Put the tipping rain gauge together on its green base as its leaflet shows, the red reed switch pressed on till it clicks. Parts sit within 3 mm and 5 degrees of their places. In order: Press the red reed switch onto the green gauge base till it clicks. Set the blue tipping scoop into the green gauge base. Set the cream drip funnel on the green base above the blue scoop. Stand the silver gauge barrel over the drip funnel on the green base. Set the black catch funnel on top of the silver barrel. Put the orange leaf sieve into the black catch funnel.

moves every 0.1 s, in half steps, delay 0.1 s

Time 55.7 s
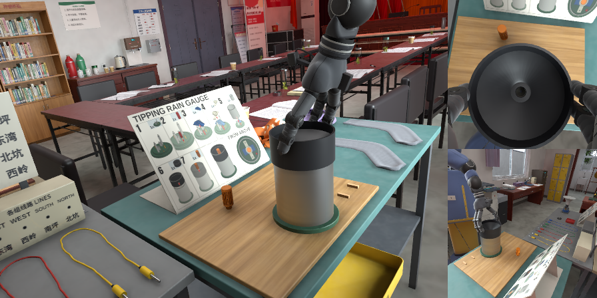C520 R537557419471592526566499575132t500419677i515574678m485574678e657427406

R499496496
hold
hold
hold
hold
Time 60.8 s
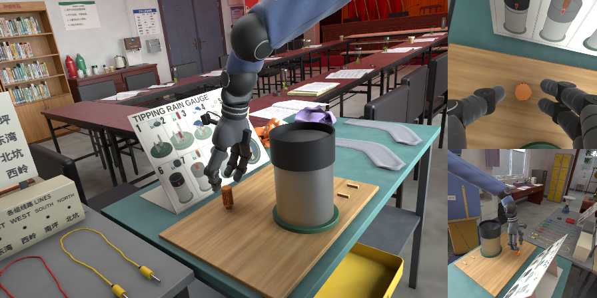C520 R490589437477596517558500581046t500465676i515534678m485533678e608457412

R500530498t500504500i500496500m500496500
R500524498t500504500i500496500m500496500
R501516498t500504500i500496500m500496500
R501510498t500504500i500496500m500496500
Rt500504500i500496500m500496500
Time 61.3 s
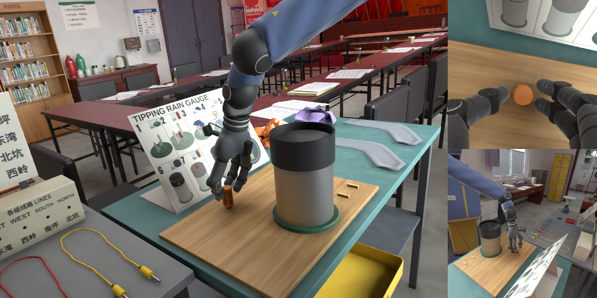C520 R490595437477596517558500581034t500471676i515528678m485528678e607460414

Rt500504500i500496500m500496500
Rt500504501i500496501m500496501
Rt500504501i500496501m500496501
R500498498t500504500i500496500m500495500
Rt500506500i500494500m500494500
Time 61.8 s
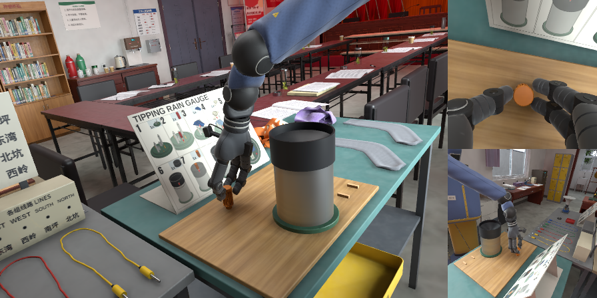C520 R490595437477596517558500581022t500477677i515522678m485522678e607460414

Rt500506500i500494500m500494500
Rt500500499i500495500m500499500
Rt500503499i500498499m500497499
Rt500507497i500497498m500495498
Rt500511496i500495497m500493497
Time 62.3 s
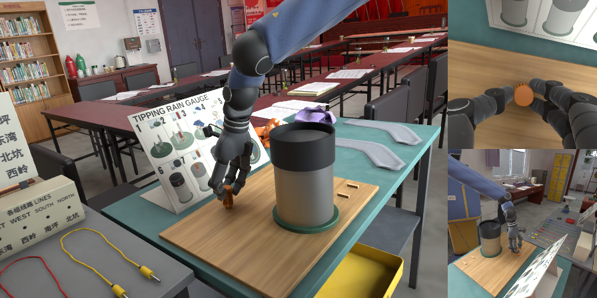C520 R490595437477596517558500581019t500478677i515519678m485520679e607460414

hold
R500496498i500494498m500492497
R500484498
R500468498
R501444498
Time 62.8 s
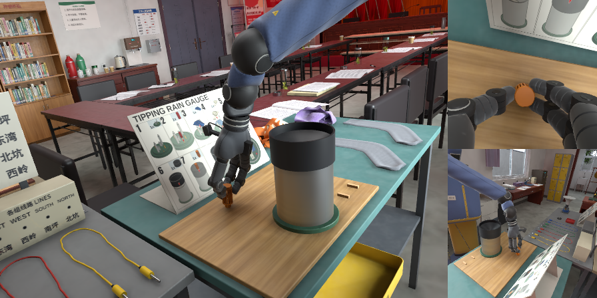C520 R490592437477596517558500581017t500480676i515519678m485520678e608459413

R505424495500500498500
R511406493
R517398492498500499500
R522396491498502499500e533442474
R530398487e534442471
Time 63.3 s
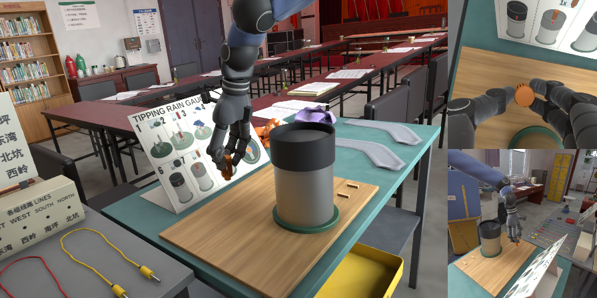C520 R494569436477596516559500581017t500480676i515519678m485520678e615445408

R537400483499502496500
R543404482
R550410478497500497500
R558416476
R567422472497502497500
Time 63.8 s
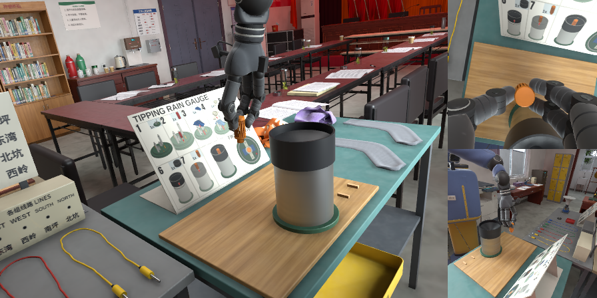C520 R506544431479596515559500581017t500480676i515519678m485520678e630429401

R575430470
R580442464497502497500
R586460463
R588490463e575478496
R584520465497500497500
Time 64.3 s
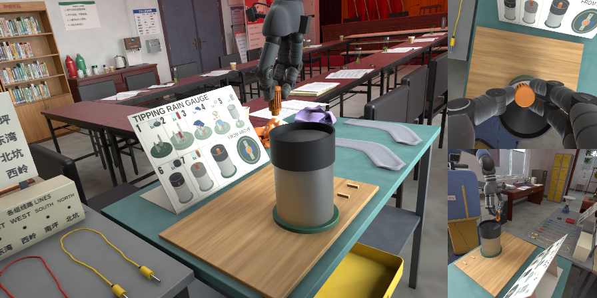C520 R528532422480597515560500580017t500480676i515519678m485520678e652419397

R556550476
R526568488
R506568492
R501554496
R501536496500502498500
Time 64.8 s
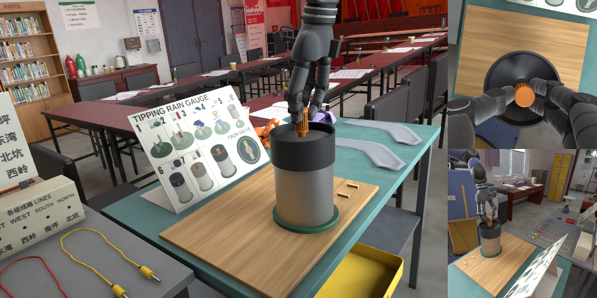C520 R536547419481597514560501580017t500480676i515519678m485520678e655424404

R501522496
hold
hold
R498498499
hold
hold
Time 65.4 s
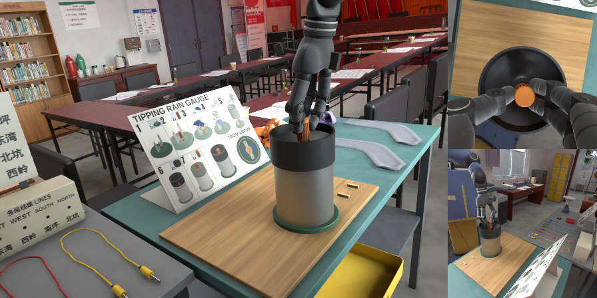C520 R536550419482597514561500579017t500480676i515519678m485520678e654426405

hold
hold
R497498497
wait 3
R500500498502500500500
R497504497504500501500
R497508497506500501500
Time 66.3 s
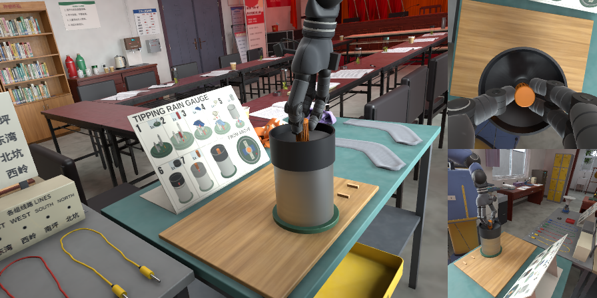C520 R536551419482597514561500579017t500480676i515519678m485520678e653426405

R497510497508498500500
R497510497
R497508497502500500500
R497508497
R499510496
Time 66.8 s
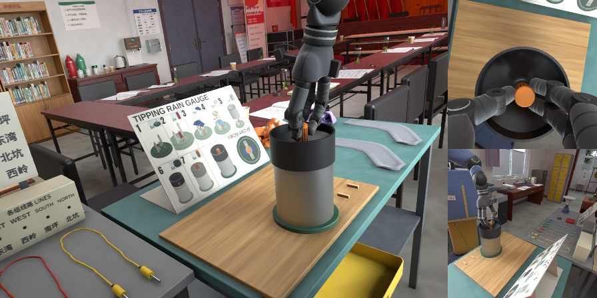C520 R535554419482597518561497579017t500480676i515519678m485520678e651426405

R499510496
R500508498e494504501
R498508499
R497508497
R499508496
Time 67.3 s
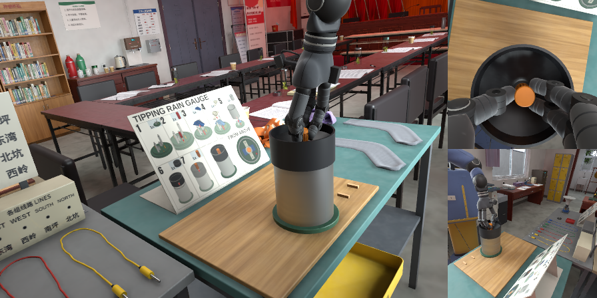C520 R535557419482597518561497580017t500480676i515519678m485520678e650427405

R500498498
hold
hold
hold
hold
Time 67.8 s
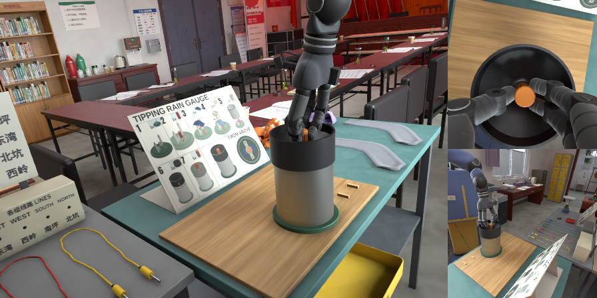C520 R535557419482597518561497579017t500480676i515519678m485520678e650427405

hold
Rt500506499i500495499m500493498
Rt500502499i500498499m500498499
Rt500499500i500501500m500501500
Rt500498500i500502500m500502500
Rt500497500i500504500m500503500
Rt500496500i500505500m500504500
Rt500488500i500512500m500512500
hold
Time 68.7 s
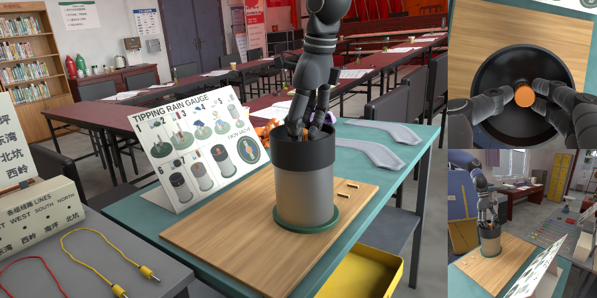C520 R535557419482597518561497579030t500473677i515526678m485526678e650427405

hold
hold
R499496496
R499484496
R499470496
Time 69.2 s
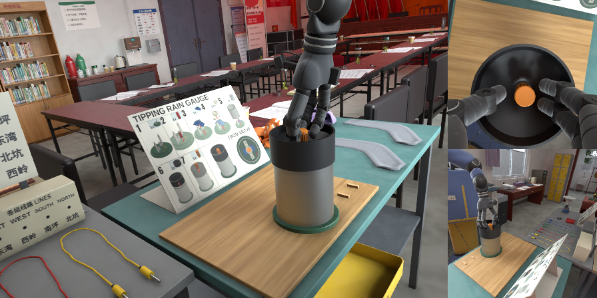C520 R535556419482597518561497579045t500465677i515533678m485534678e651426405

R501448496
R506432490
R518418481
R530418472e545460463
R535424467e548462462
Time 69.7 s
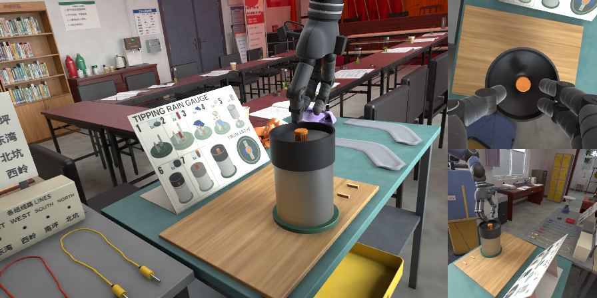C520 R539538415481597518561497579045t500465677i515533678m485534678e660418397

R537438466
R534454469
R528468473
R522480480
R515490484
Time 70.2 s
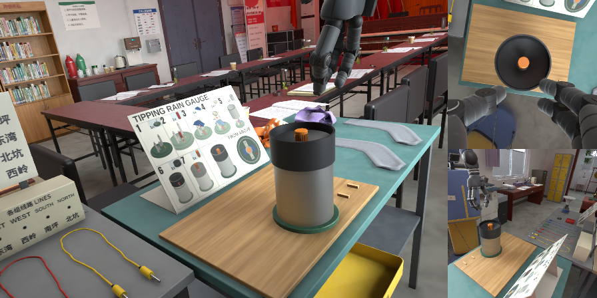C520 R548527408481596518560497580045t500465677i515533678m485534678e670413391

hold
hold
hold
hold
hold
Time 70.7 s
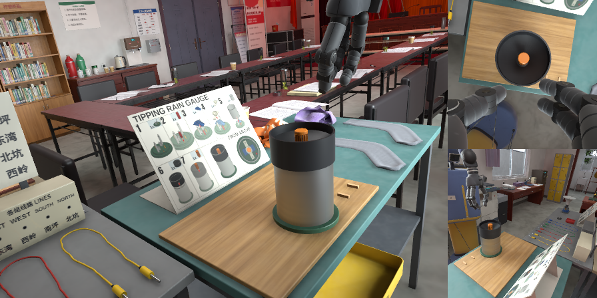C520 R549527408482597518561497580045t500465677i515533678m485534678e671412391

hold
hold
hold
hold
hold
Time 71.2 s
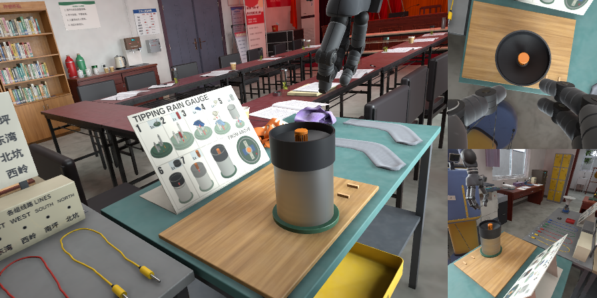C520 R549527408482597518561497580045t500465677i515533678m485534678e671412391

hold
hold
hold
hold
hold
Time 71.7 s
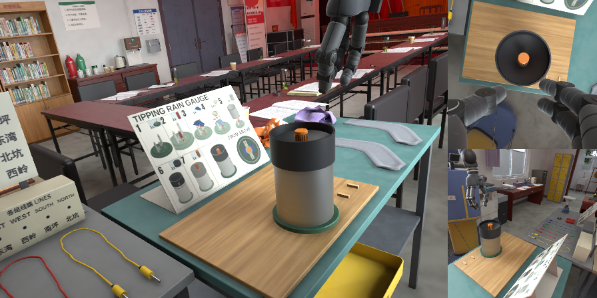C520 R549527408482597518561497580045t500465677i515533678m485534678e671412391

done
